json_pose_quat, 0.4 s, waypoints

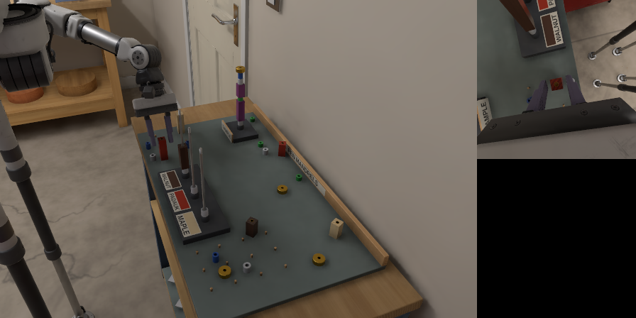R 514 30 73, 1 -44 -90, -100 -2 0, 36. Base. Camera 390 -927 685, 28 76 -58, 94 -34 0
{"arm": {"position": [0.514, 0.030, 0.073], "rotation": [0.157, 0.696, -0.682, 0.160], "gripper": 0.036}, "base": [0.000, 0.000, 0.000]}

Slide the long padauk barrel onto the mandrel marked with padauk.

{"arm": {"rotation": [0.157, 0.697, -0.682, 0.160], "gripper": 0.002}}
